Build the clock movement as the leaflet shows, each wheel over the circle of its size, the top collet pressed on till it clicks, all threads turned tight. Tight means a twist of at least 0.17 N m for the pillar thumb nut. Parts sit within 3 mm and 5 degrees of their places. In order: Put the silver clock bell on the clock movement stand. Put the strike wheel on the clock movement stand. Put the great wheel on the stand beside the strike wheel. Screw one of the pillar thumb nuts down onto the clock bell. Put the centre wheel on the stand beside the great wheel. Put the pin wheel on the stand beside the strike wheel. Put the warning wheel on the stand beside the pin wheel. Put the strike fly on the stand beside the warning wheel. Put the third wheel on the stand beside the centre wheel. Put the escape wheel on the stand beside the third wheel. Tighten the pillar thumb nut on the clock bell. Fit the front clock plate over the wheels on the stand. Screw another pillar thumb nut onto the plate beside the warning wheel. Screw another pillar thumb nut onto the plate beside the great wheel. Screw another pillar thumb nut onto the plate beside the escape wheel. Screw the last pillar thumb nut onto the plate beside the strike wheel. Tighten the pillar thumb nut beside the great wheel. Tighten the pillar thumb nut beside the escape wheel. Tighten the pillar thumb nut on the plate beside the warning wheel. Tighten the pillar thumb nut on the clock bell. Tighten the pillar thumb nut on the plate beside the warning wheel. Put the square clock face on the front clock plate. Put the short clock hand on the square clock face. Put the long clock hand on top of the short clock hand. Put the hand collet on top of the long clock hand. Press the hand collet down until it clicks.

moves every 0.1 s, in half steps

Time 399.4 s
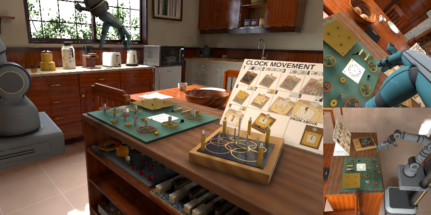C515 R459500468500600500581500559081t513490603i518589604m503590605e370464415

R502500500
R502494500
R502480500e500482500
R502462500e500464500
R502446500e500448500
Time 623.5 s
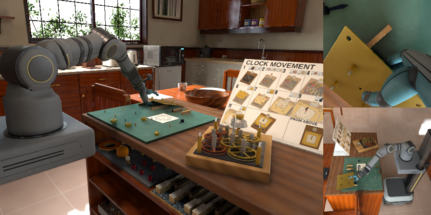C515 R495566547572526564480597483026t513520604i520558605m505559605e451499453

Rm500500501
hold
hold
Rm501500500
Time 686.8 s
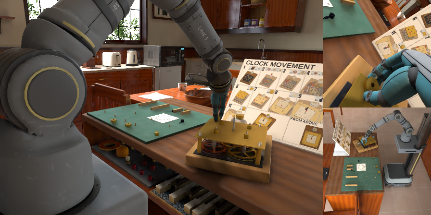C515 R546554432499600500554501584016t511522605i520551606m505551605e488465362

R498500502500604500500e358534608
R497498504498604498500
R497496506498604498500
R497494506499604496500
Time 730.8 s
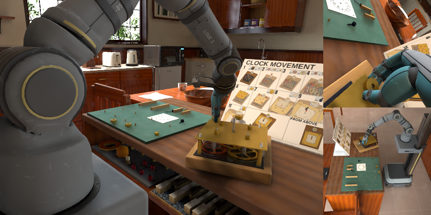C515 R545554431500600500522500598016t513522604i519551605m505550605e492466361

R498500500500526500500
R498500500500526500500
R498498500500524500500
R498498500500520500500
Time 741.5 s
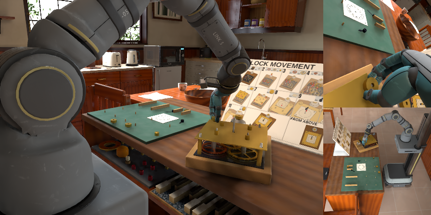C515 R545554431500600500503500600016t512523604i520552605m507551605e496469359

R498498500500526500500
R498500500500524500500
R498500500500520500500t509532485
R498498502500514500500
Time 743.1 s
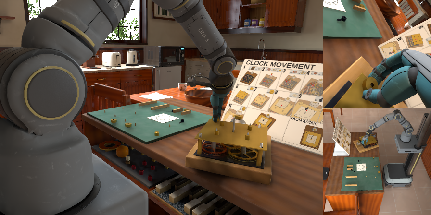C515 R545554431500600500537500593016t513523604i520552605m507550605e490465360

R496498501500526500500
R496498501500526500500
R496498501500524500500
R495498503500520500500
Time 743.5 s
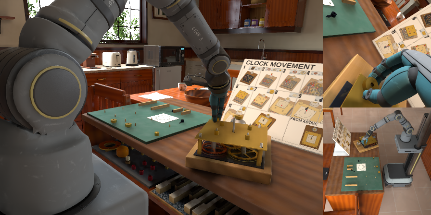C515 R545554431500600500549500587016t513523604i520552605m507551605e486464362

R495498503500514500500
hold
hold
hold
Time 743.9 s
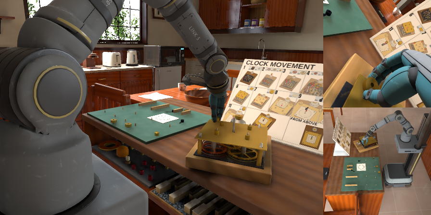C515 R545554431501600500553500585016t512523604i519552605m507551605e485464363

hold
R495498503500506500500
R495498503502510500500
R495498503500518500500
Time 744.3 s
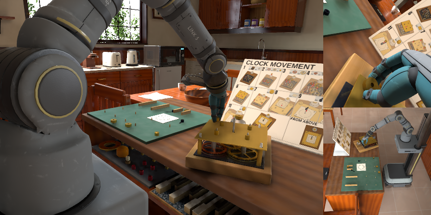C515 R545554431501600500556500583016t512523604i519552605m507551605e484464364

R495498503500522502500
R495498503500524500500
R495498503500526500500
R497498504500526500500t510532485m497486493
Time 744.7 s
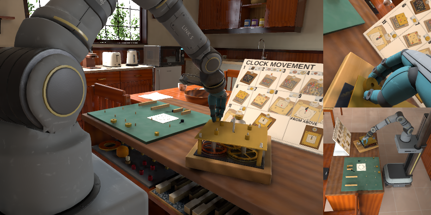C515 R545554430500600500566500575016t511524604i520552605m507551605e480464366

R497500504500526500500
R498500502500526500500
R498500502500528500500t512532484m500488494
R498500502500526500500
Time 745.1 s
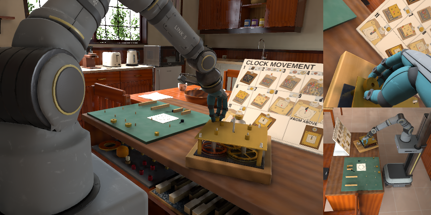C515 R545554430500600500575500566015t511524604i520552605m504550604e474465371

R497498504500522500500
hold
hold
hold
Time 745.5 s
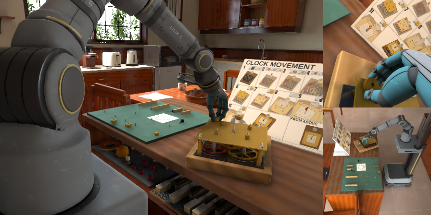C515 R545554430500600500581500559015t511524604i520552605m505550605e471467373

hold
hold
R500500500
hold
hold
hold
R500500500500500500500
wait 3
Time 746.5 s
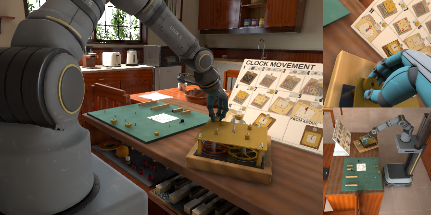C515 R545554430501600500580499560015t511524604i520552605m505551605e471467373

Rt510523491i498487495m500492496
Rt503507498i500496499m500497499
Rt500499500i500501500m500501500
Rt500499500i500501500m500501500
Rt501499500i499502500m500502500
Rt501498500i499502500m500502500
Rt502495500i499507500m500507500
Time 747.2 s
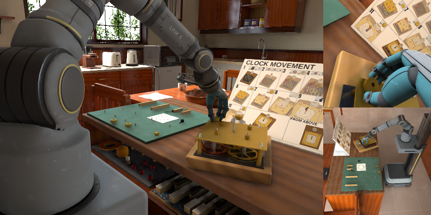C515 R545554430500600500580500559020t510521604i520555605m505553605e471467373

Rt502494500i500507500m500509500
Rt502496500i500505500m500507500
Rt501499500
hold
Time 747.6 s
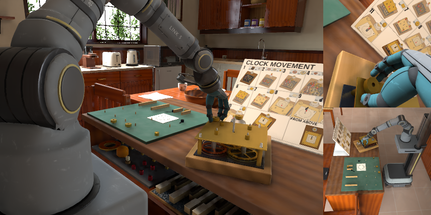C515 R545554430500600500581500559032t512517604i519561605m505561605e471467373

hold
R500498500500486500500t500501501
R500500502500472502500
R500500502500452502500
R500500502500440502500
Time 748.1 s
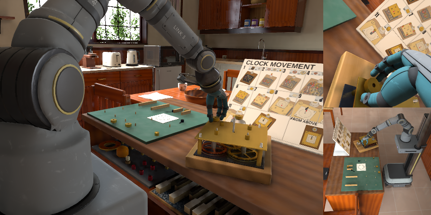C515 R544554431500600500573500568031t513518605i519561605m505562605e475465370

R502500502500432500500
R502498500502428498500t499499500
R504498501502426498500
R504498499502426500500t498499500
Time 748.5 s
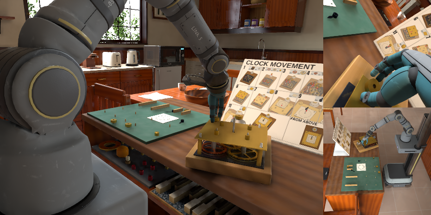C515 R544554431500600499543501590031t514518605i519561605m505562605e488464361

R502498500502426500500t498499500
R502498500502426500500
R500498500502426500500
R500498498500426500500t501500500
